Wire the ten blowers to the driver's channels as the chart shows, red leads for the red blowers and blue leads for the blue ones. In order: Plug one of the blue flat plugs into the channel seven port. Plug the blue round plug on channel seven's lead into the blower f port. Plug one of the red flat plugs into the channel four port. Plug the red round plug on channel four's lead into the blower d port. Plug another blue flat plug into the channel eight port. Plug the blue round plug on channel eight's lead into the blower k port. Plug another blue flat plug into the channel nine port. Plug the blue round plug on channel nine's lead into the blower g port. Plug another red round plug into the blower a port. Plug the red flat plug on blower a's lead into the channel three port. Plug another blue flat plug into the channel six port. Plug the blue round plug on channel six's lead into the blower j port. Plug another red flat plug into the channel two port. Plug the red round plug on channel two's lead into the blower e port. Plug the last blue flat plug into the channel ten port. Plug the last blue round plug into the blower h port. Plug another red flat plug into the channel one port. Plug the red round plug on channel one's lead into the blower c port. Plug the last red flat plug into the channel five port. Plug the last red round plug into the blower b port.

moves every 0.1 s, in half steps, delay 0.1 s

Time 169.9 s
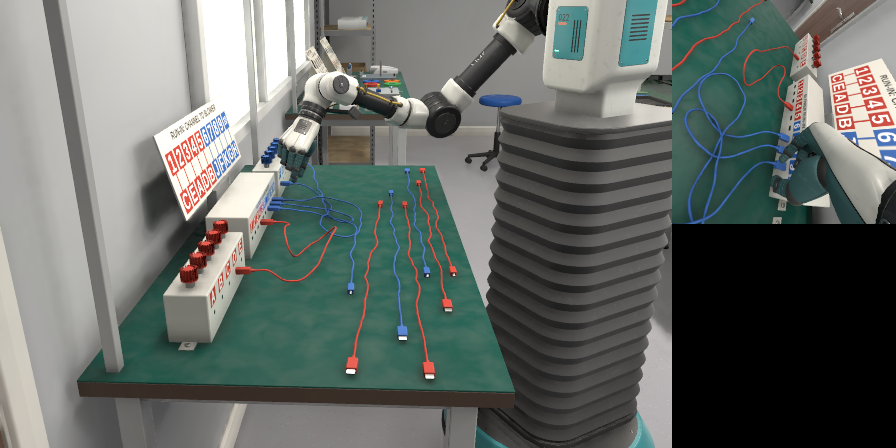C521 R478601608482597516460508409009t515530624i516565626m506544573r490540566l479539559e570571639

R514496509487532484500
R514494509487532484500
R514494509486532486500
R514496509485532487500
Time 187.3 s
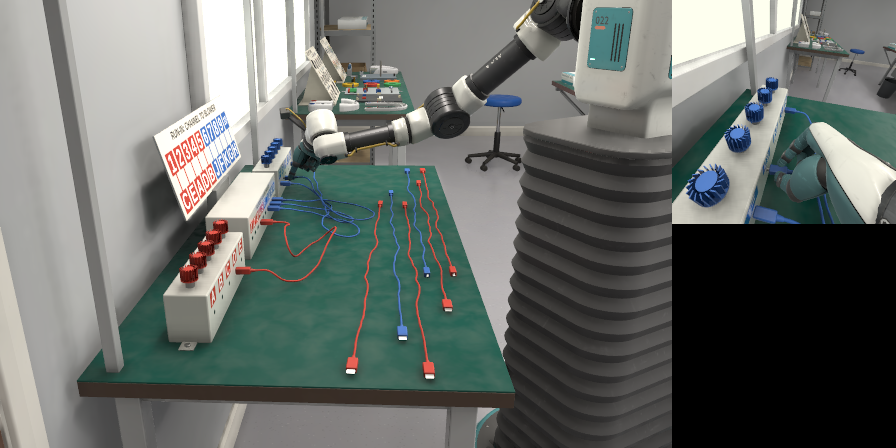C521 R471614654450586510518499598000t512537623i516557626m506545563r490543556l478542551e569565610

hold
hold
R497496495500504503500t509521492i505474488
R504496495502510501500t507514496i503482493
R504496495500510500500t502505499i501494498
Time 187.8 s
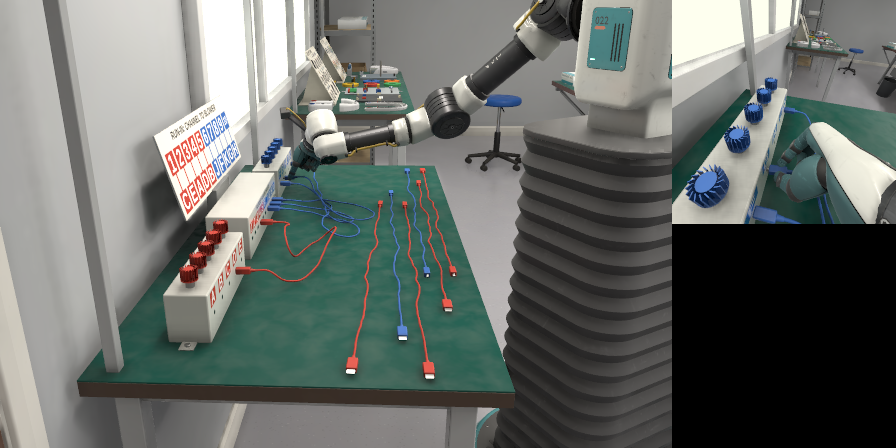C521 R471614654450586511520499598000t514536624i516557626m506545563r490543556l478542551e569565610

R501496496500504500500t498500499i500501500
Rt499498499i500503500
Rt499496500i499505500
Rt501494501i499506499m500498503r500498503l501498502
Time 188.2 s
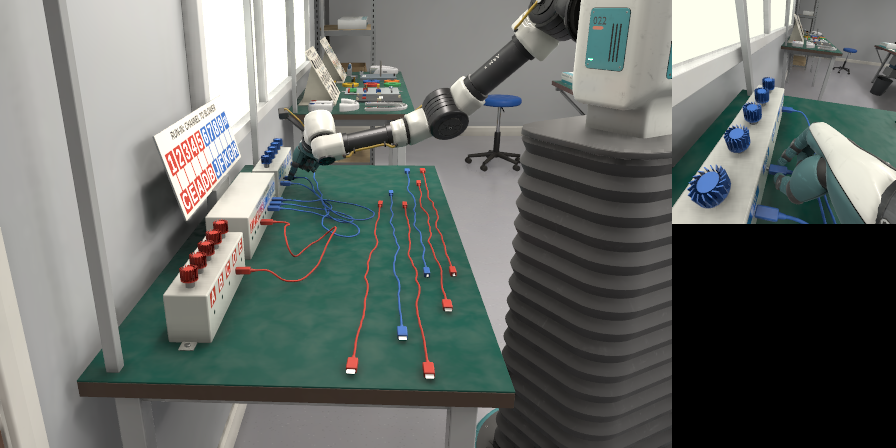C521 R471614653450586513523499597003t513534623i516560626m506545563r490543556l478542551e569565610

Rt502496501m500499504r500499503l500499503
Rt502499500i500502499m500499508r500498507l501498506
Rr500500504
R511496499t501501500i500499500m500500503r500500504l500500503
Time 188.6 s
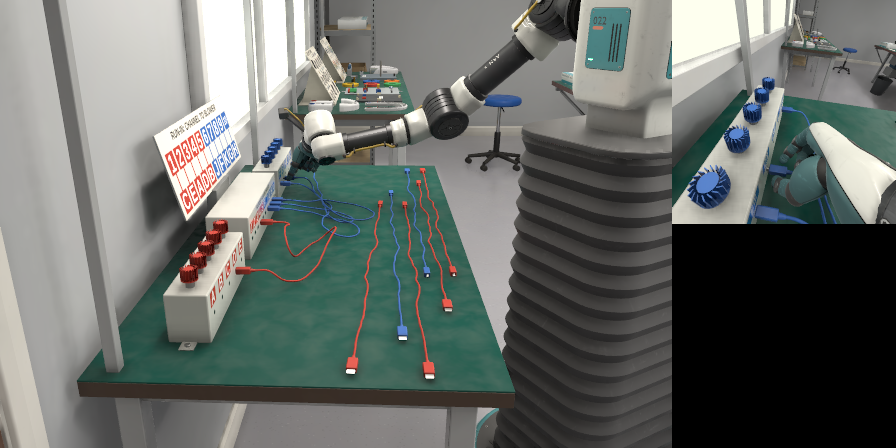C521 R471614653450586513523499597009t514530624i515565625m506543569r490541561l478540556e569565609

R520496498500498500500i500499500m500500502r500500502l500500502
R524498499500492503500m500500502r500500502l500500502
R523500501501486506500i500499500r500500502
R518502500499482507500m500500502
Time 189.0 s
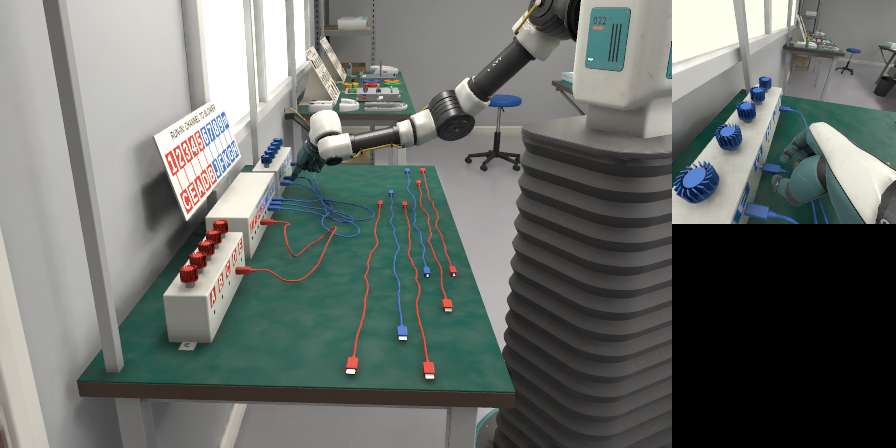C521 R474614653449585511519499598008t515531624i515564625m506543572r490541564l478539559e573567613

R511500499499482507500m500500502r500499501
R508500499501486506500
R506500499500490503500r500499501
hold
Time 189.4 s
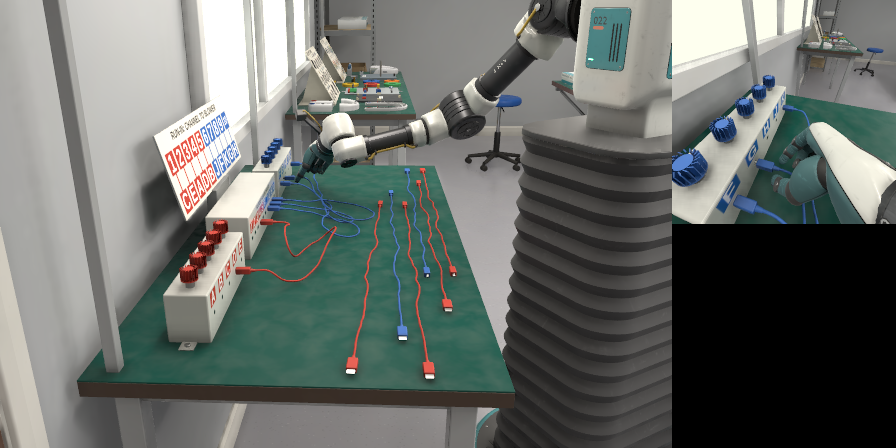C521 R476615653444583505508500600007t515531624i515563625m507543574r490540566l478539559e581568621

hold
hold
R503496497t500504500i500495500
hold
Rt500504500i501494500
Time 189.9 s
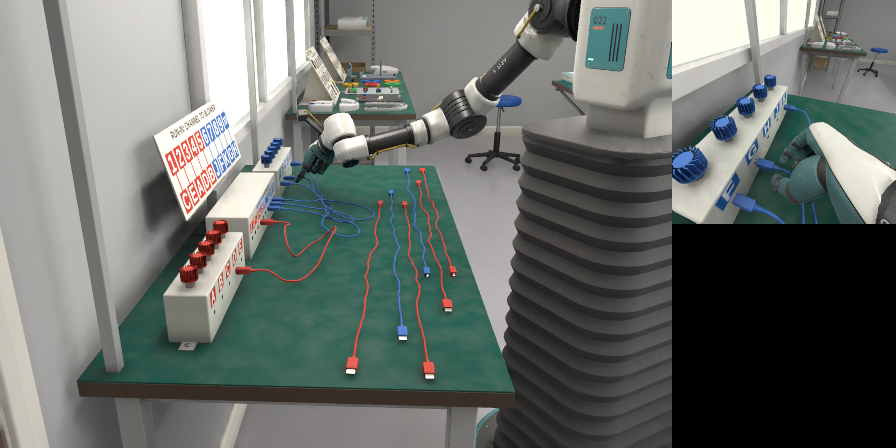C521 R476615653444583504507500600005t515533624i515561626m507543574r490540566l478539559e582567622

Rt500504500i501494500
Rt500504500i501495500
Rt500504500i501494500
Rt500504500i501494499
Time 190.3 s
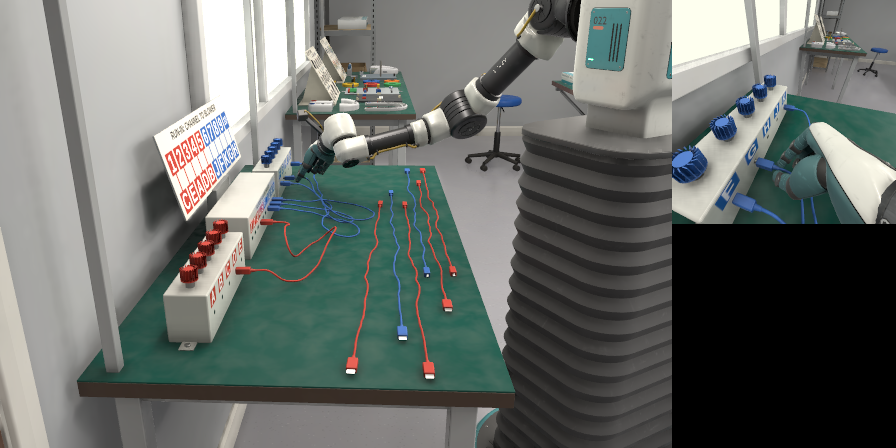C521 R476615653444583504507500600000t515537624i516555626m506543574r490540566l478539559e582568622

Rt500504500i501494499
Rt500505500i501494498
Rt500506500
Rt500507499i500496499
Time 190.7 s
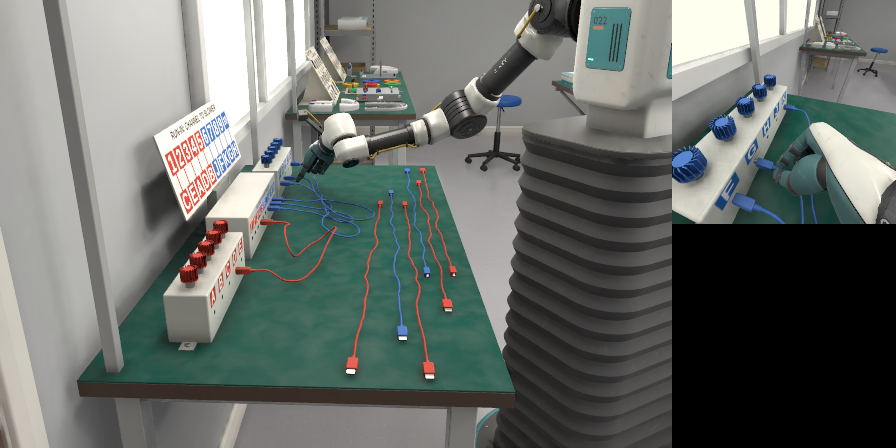C521 R476615653444583504507500600000t515539625i517553626m506543574r490540566l478539559e582568622

Rt500505498i500495498
Rt501510496i501489496m500500497r500500497l501500498
Rt501511496i502488496
Rm500500497r500500497l501500497
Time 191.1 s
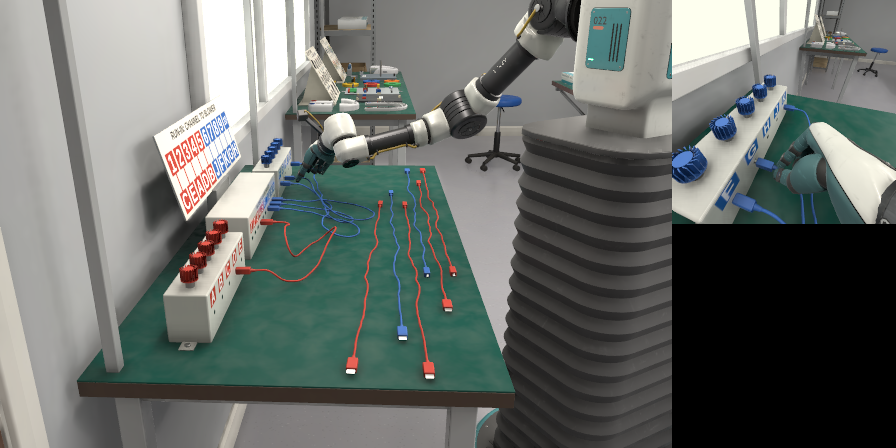C521 R476615653444583504507500600000t515541625i516552626m506543573r490540565l479539558e582568622

R501496498m500500497r500500497
Rm500500497r500500497l501500498
Rm500500497r500500497l500500498
Rm500500497r500500497l500500498
Rm500500497l500500498
Rm500500497r500501497l500501498
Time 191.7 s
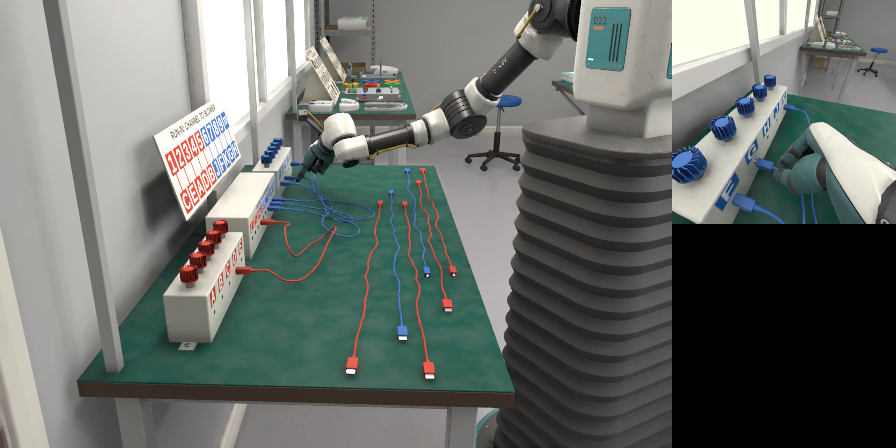C521 R476615653444583504507500600000t515541625i517551626m507543567r490540560l479540554e582567622

Rm500500497l500501498
R500496497m500501498
Rm500501498r500501499l500501499
Rm500501499l500501499
Rm500501499r500501499
Rt501512496i502488496r499501499
R497496497t502516494i503485494r499502499
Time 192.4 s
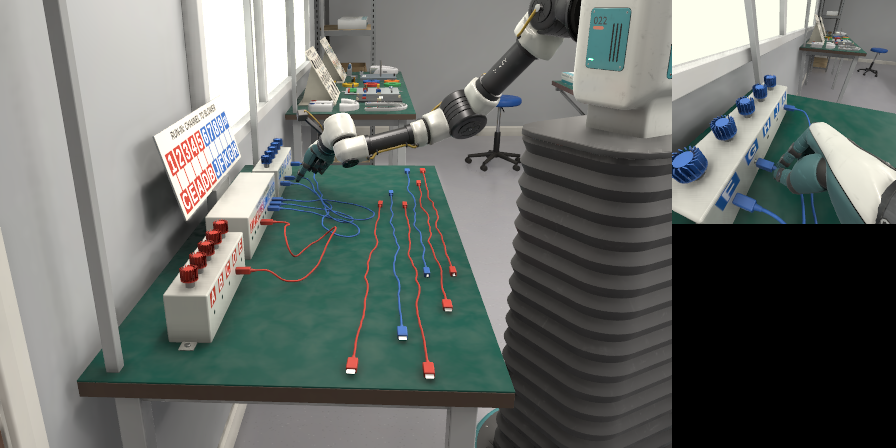C521 R476615653444583504507500600000t515541625i517551626m507545563r490542557l478542551e582568622

R494496495i503485494
R491496495t502517494i503484493
R488494495t502520494i502484493
R484494494t502520494
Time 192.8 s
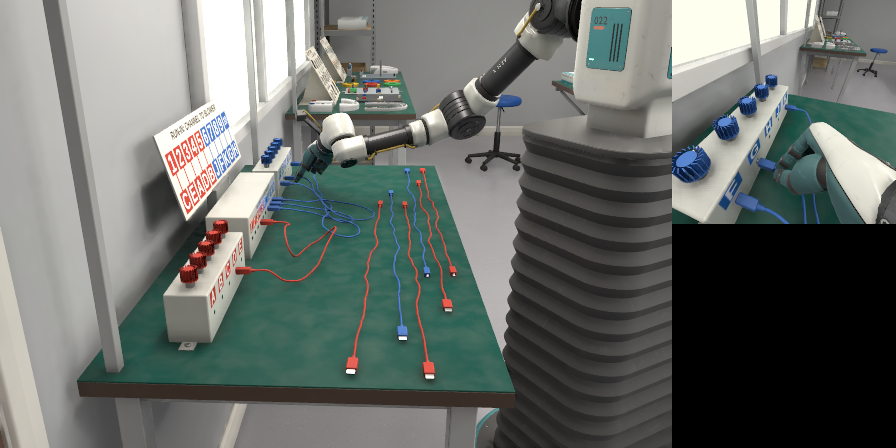C521 R475615653444583504507500600000t514539625i517550625m507545563r490543556l478542551e581568621

R481494495500498503500
R481494495
Rt502520493i503483493
hold
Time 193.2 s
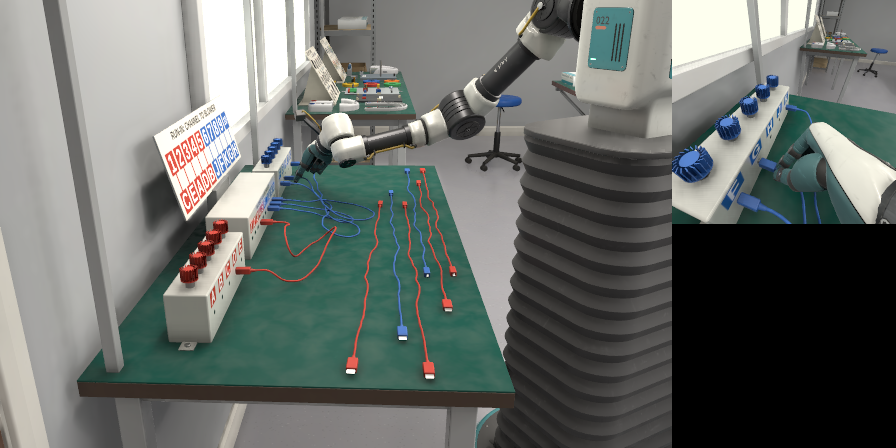C521 R475615652444583504507500600000t514540626i517550625m507545563r490543556l478542551e580568619

hold
hold
hold
R498492496t503515495i502486494m500500499
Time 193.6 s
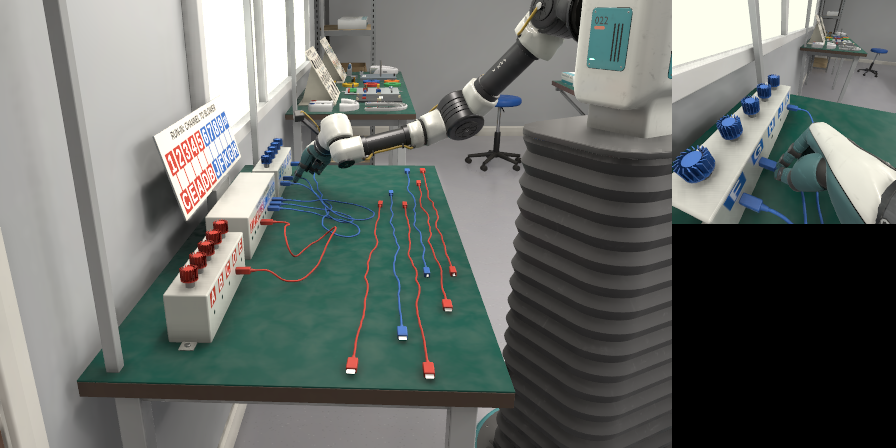C521 R474616652444583504507500600000t513541625i517551626m507545563r490543556l478542551e580568619

R508494496t502513496i501488495
Rt502507498i500493498m500499502r500499502l500500501
R505494497t502497499i499503499m500498507r500498506l501497503
Rt502490499i499510500m500500508l501498507
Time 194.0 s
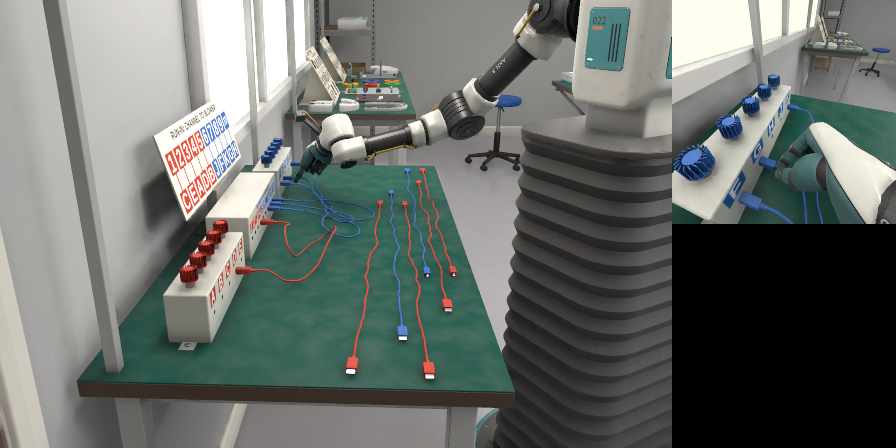C521 R474615652443582504506500600000t513541625i516552626m507544563r490542557l478542552e581568621

R504494498t502489499i499511499m500501508r500498507l501499504
Ri499510500m500500506l500500503
Rt500497500i499505500l500500502
Ri500501500r500500502l500499502
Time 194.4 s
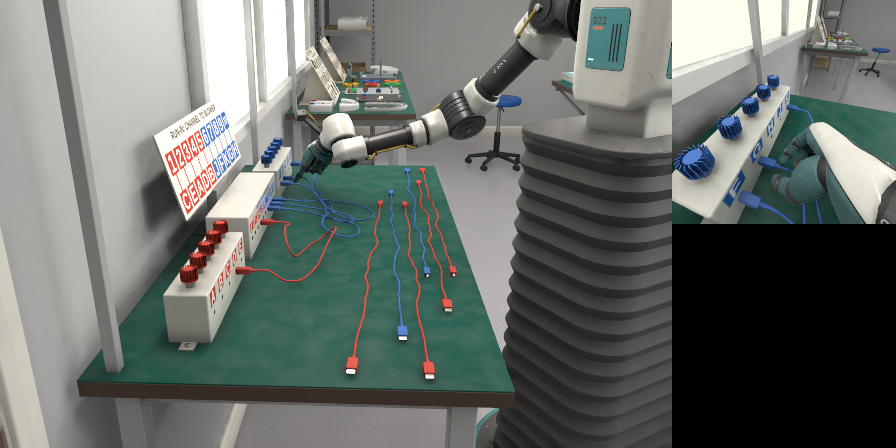C521 R475615652443582504506500600007t515531624i515563625m507544573r490540565l478539557e582568621

Ri500499500l500500502
Ri500498500
Rl501500501
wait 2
R506486499
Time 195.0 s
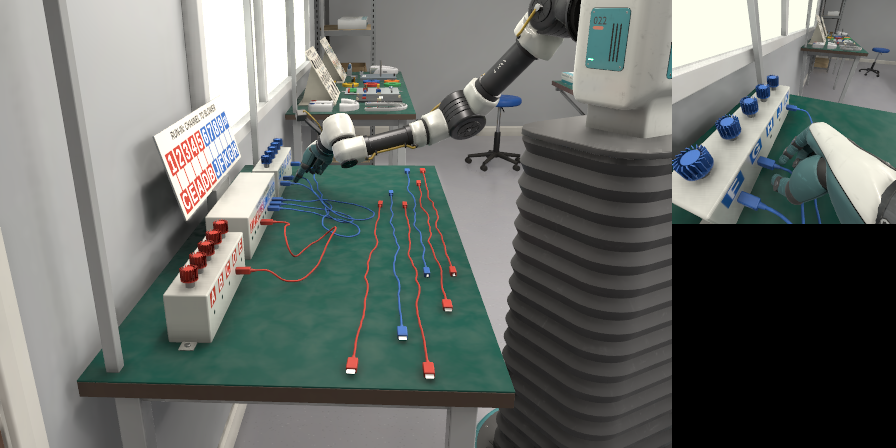C521 R475615652443582504506500600006t515531624i515562625m507544574r490540566l479539560e582568621

R510472498
R517456496500496497500
R525448492499492494500t500498500i500502500
R533452486500484487500
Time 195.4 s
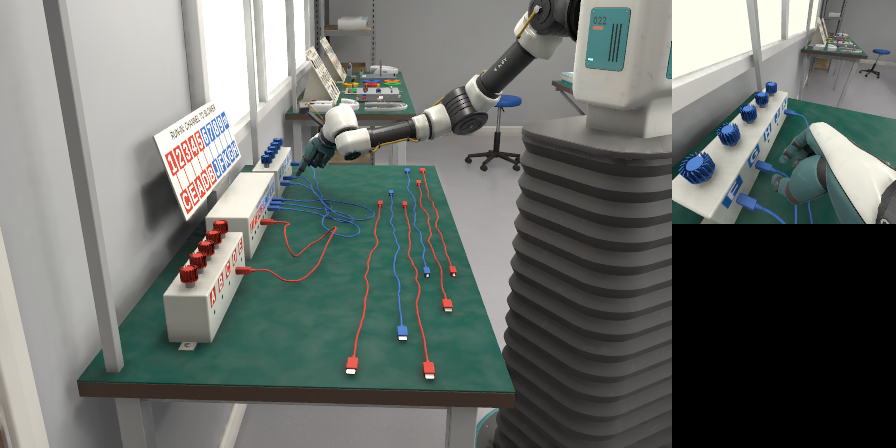C521 R477609652444583503504500600006t515531624i515562625m507544574r490540566l479539560e584566625

R536464478501476480500
R537476474501470477500
R537486474502470476500
R536494473503470474500
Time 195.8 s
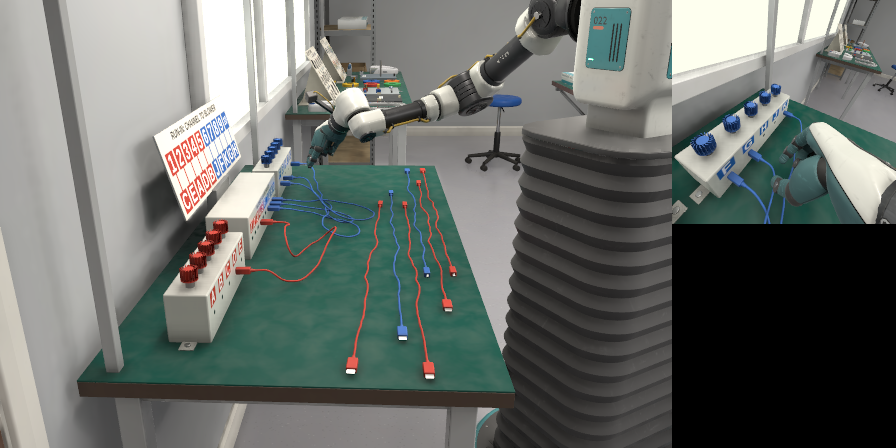C521 R486603647457590494486500599009t515530624i515564625m507544574r490540566l479539560e589557639

R533498473505470475500
R532498474506470477500
R532498474508470478500
R533500473508470478500
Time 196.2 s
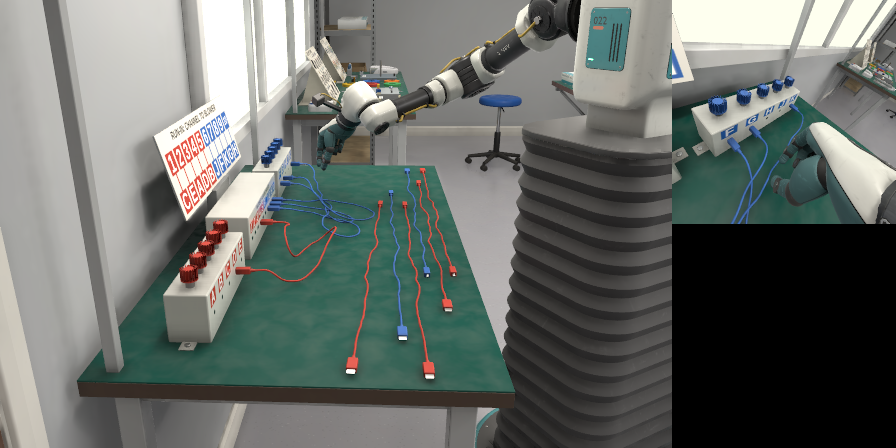C521 R493603642475596491465500594009t515529624i515564625m507544574r490540566l479539560e592547647

R533500473509470479500
R532498472511470481500
R532500472511470481500
R533500470514470480500
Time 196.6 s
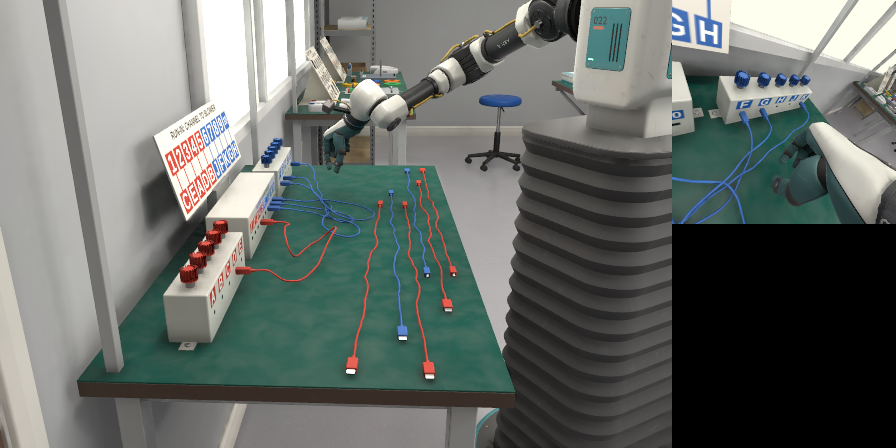C521 R501604636491599495445499584009t515529624i515564625m507544574r490540566l479539560e592539651

R533500470515470482500
R533500470515470482500
R534502471517470483500
R534502471517470486500
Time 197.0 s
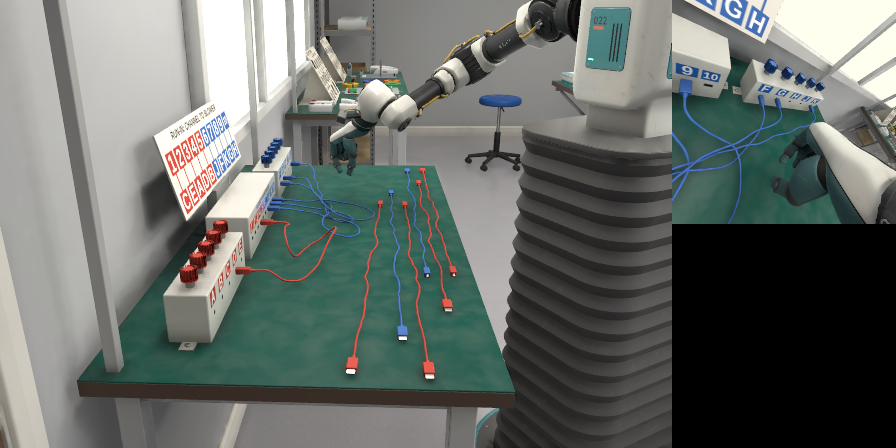C521 R508605631505600506428499569009t515529624i515564625m507544574r490540566l479539560e593539652

R533502470517470486500
R534502469520470485500
R534502469519472487500
R536502470520472488500
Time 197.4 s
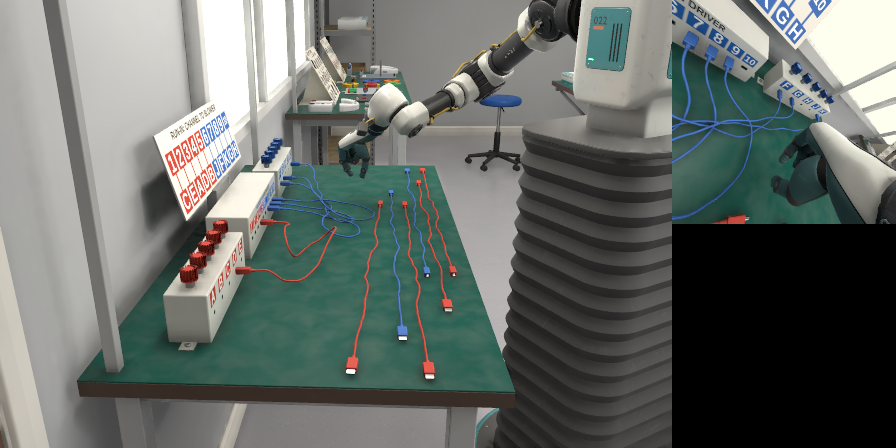C521 R516606625512597521414500551009t515529624i515564625m507544574r490540566l479539560e598549648

R536502470522470490500
R537504468520470491500
R534504469522470492500
R533504473521472494500
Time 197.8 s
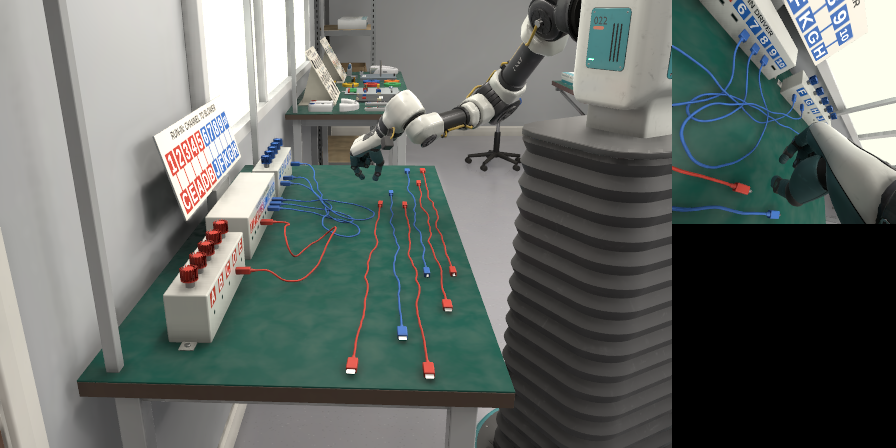C521 R524606620512592538405500531009t515529624i515564625m507544574r490540566l479539560e607562640

R529502475518476494500
R522502480514482496500
R516502484510486498500
R509500492506492499500
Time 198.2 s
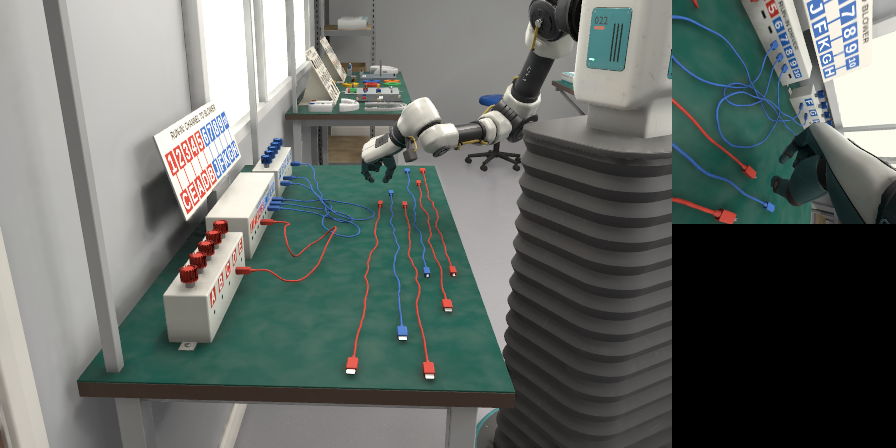C521 R529607616508586551401500516009t515529624i515564625m507544574r490540566l479539560e616572631

hold
hold
hold
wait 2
R498498496
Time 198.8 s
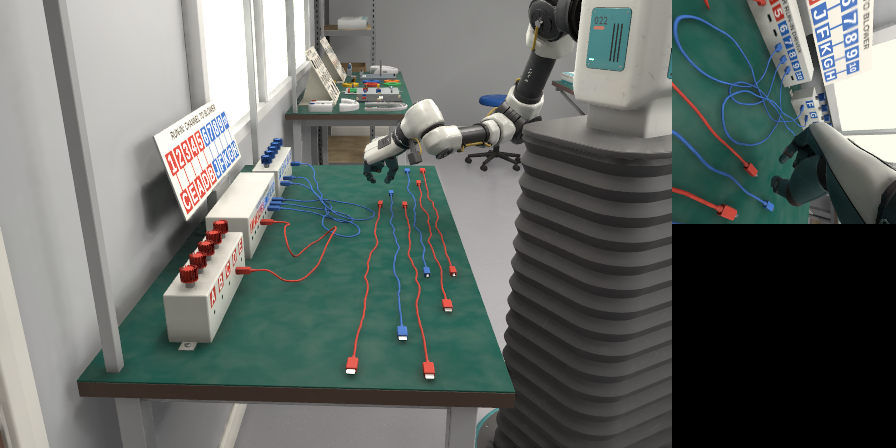C521 R530607616507585552401500513009t515529624i515564625m507544574r490540566l479539560e618573630

hold
hold
hold
R501514498
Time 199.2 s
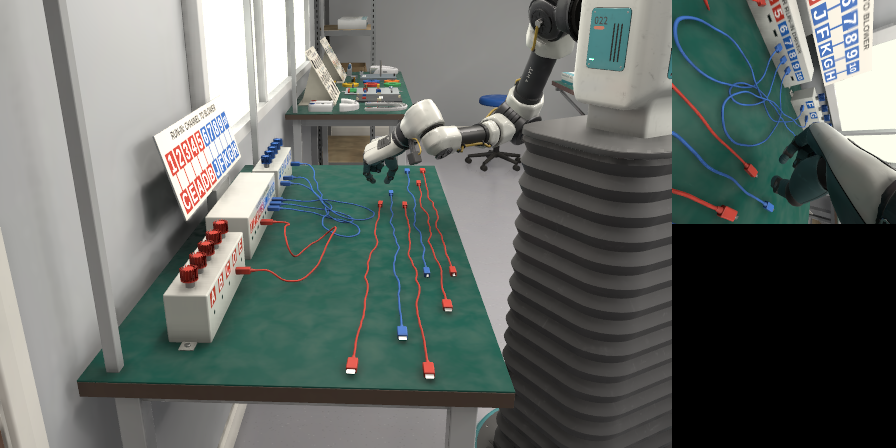C521 R530607615507585552401500513009t515529624i515564625m507544574r490540566l479539560e618574629

R503530500
R503546500501498498500
R503552500
R501548498
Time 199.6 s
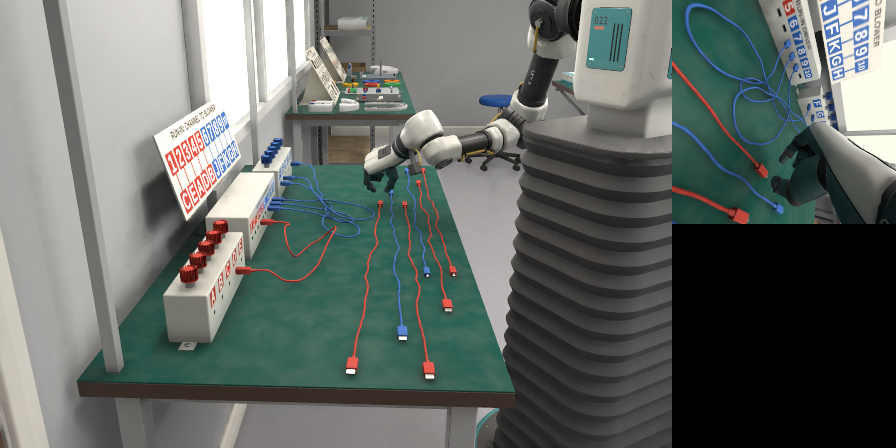C521 R530615616507585553401500513009t515529624i515564625m507544574r490540566l479539560e620576626

R498538499
R498524499
R501514498
hold
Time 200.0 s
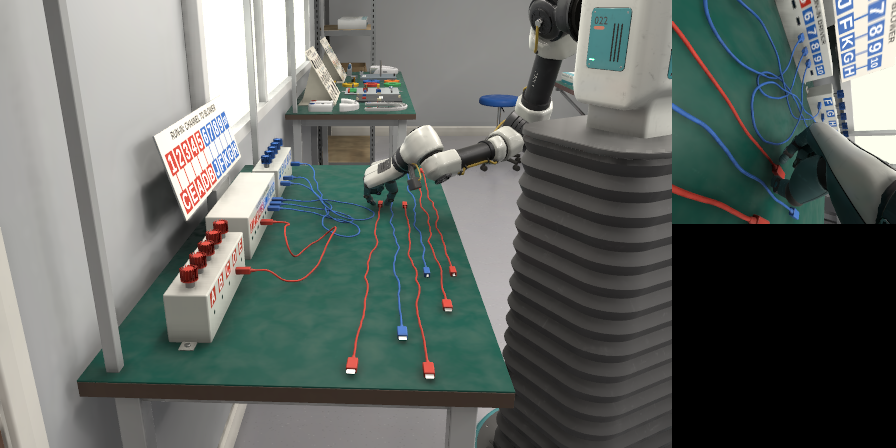C521 R530623616507585553401500513009t515529624i515564625m507544574r490540566l479539560e623578622

R500500497
hold
hold
Rt500505500i500496500
hold
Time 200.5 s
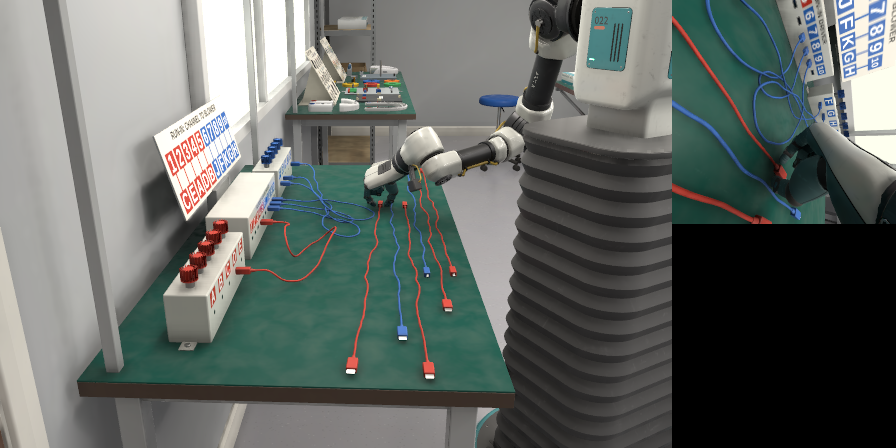C521 R530623616507585553401500513009t515529624i515564625m507544574r490540566l479539560e623579622

hold
Rt500504500i501494500
R501500498500500500500t500504500i501494500
Rt500504500i501493500
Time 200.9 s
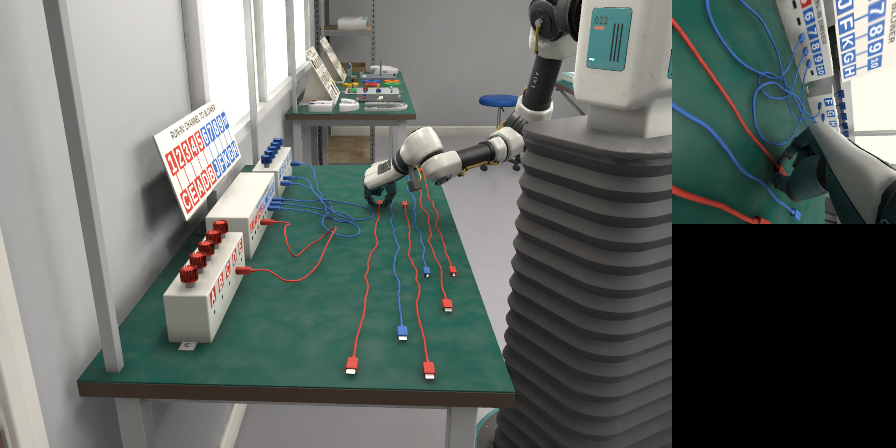C521 R530623616507585553401500513003t515535624i515562626m507544574r490540566l479539560e623579622

Rt500501500i501491499
Rt500503499i501493498
Rt501508497i502488496m500500498r500500498l500500498
Rt502514495i503484494m500500497r500500497
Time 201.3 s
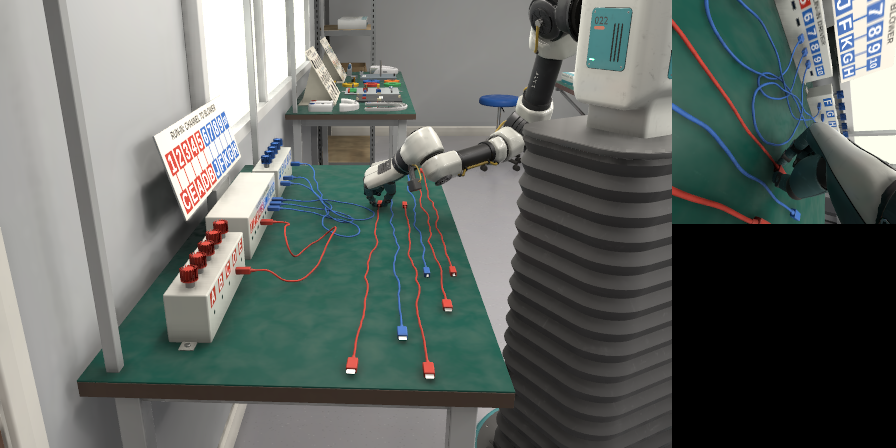C521 R530623616506585553401499512001t515536625i515560627m507544574r490540566l479539560e623579622

Rt502515495i503483494m500500497l501500497
Ri503482493m500500497r500500497l501501497
Rm500500497r500500497
Rm500500497r500500497l500500498
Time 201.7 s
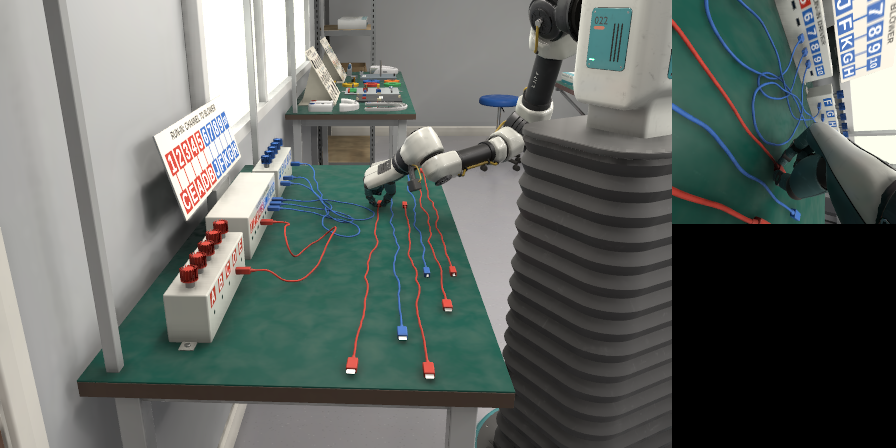C521 R530623616506585553401499513000t515537624i516559626m507544570r490540563l479539556e623579622

Ri503483494m500500497r500500497l500500498
R503498500t502517494i504480492m500500497l500500498
R501492498t502521492i504476490m500500497r500501497l500501498
R501480498t502522491i504475489m500500497l500501498
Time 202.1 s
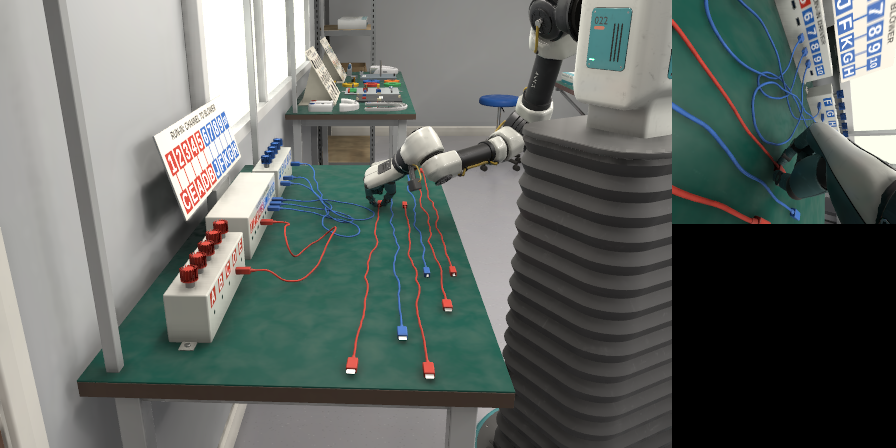C521 R530623616506585553401500513000t515538624i517559626m507544567r490540559l479540553e623578622

R500462497t503522491m500500497r500501498
R497446495500496500500t505515495i500482493m500501498r500501498l500501499
R486438486500484500500t506509497i500488496m500501498l500501499
R474438478501474498500t506510497r500501499
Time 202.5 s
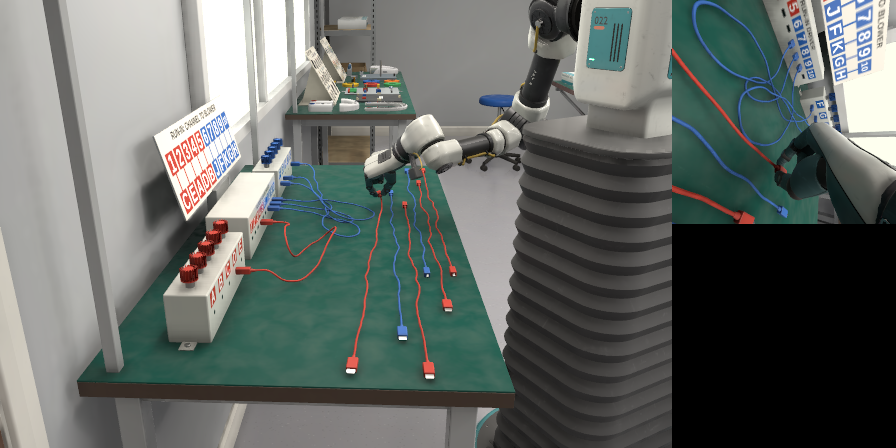C521 R529614615505585553400500510000t513537624i517558626m507545563r490541557l478541552e622576626

R466450472501468498500r500502499
R463464469500466500500t502512496
R463478469500464500500
R463486469500464500500
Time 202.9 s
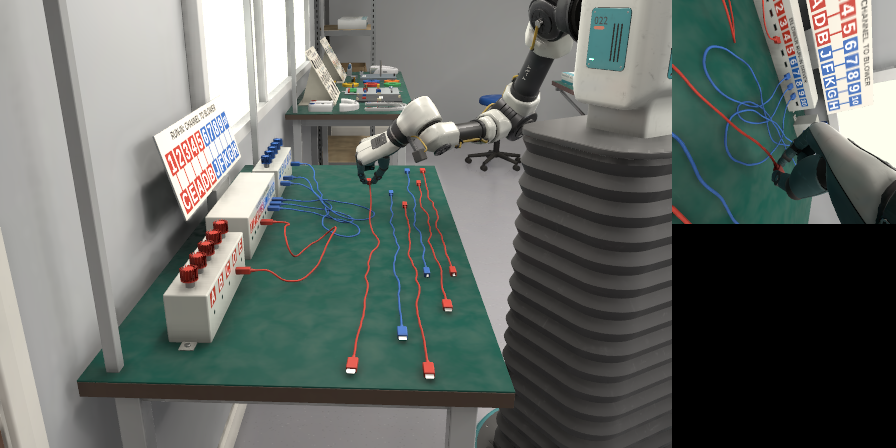C521 R522605610493585553401500486000t516536624i516558626m507545562r490543556l478542551e616571632

R463488469500464500500
R463490469500464500500
R463492469500462503500i502488496
R465492471499462502500i502487496
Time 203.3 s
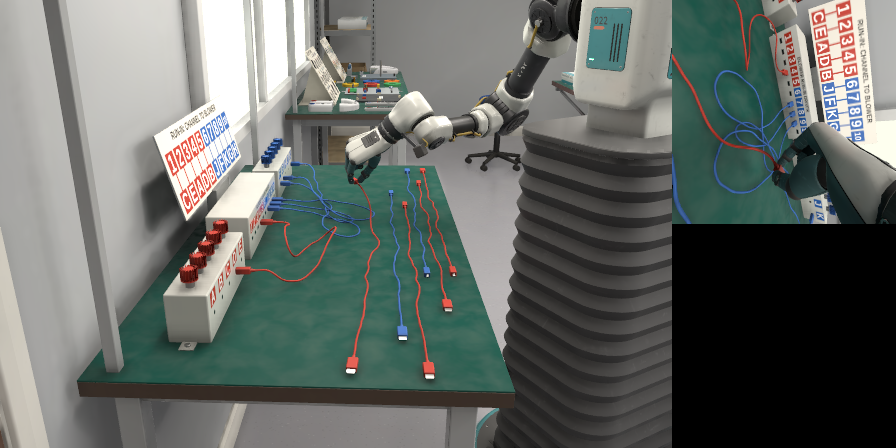C521 R513603604479584549408501460000t516536624i516558626m507545562r490543556l478542551e611568635

R463492472500464500500t501515495i503485494
R462492471500464500500t501517494i503482493
R462492471500464500500t502519493i504480492
R462492471500464500500t502522491i503479491
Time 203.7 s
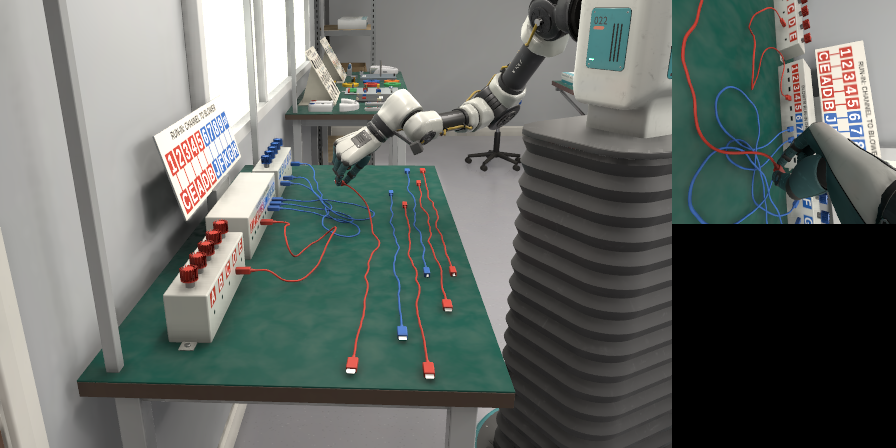C521 R505602598466584542422500437000t516537624i516558626m507545562r490543556l478542551e606565637

R463492472500464500500t503524490i504476490
R463490472500462500500
R463492472500462500500
R463492472500464500500
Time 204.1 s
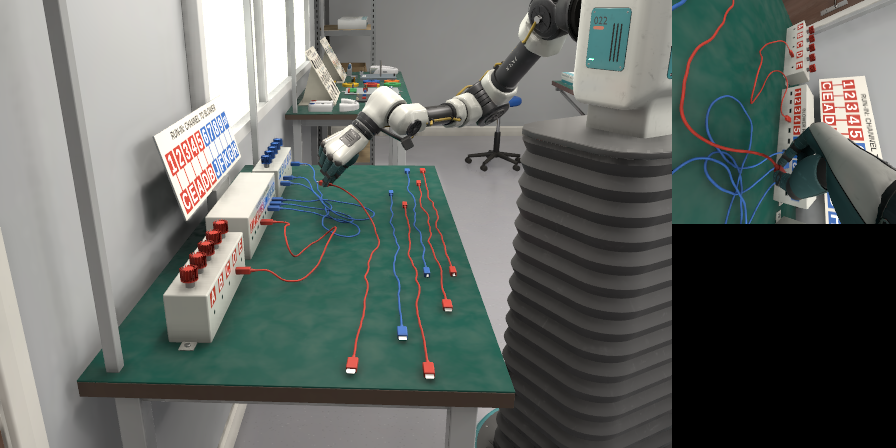C521 R496601592456584532442501418000t514537624i516558626m507545562r490543556l478542551e599563637

R461492472500464500500
R462490474500464500500
R462490474499464502500
R462492474499464502500
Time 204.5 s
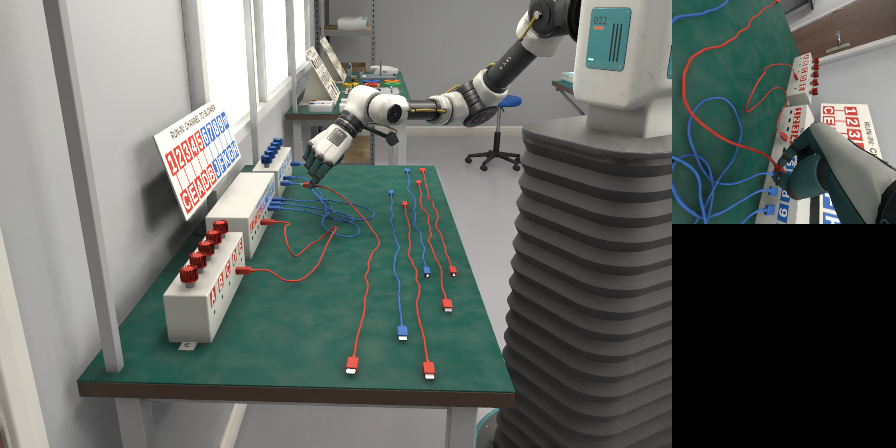C521 R488600586450584519466501406000t515537624i516558626m507545562r490543556l478542551e592563634

R465492473500464500500
R468492476500466500500
R474492478500472500500
R480492483500480500500t505519493i504480492
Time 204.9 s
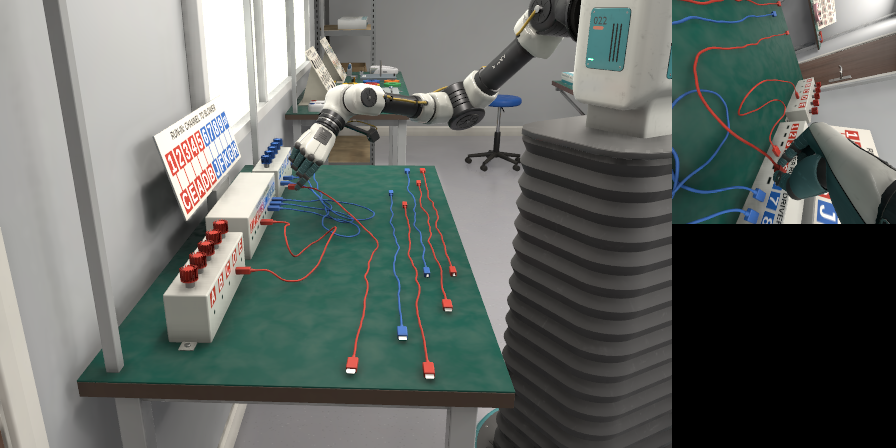C521 R480599581446584506490500400000t515537624i516558626m507545562r490543556l478542551e582563627

R491494489500488500500t504513496i503486495
Rt503511496i502489496
R503496500500500500500i500488496
hold
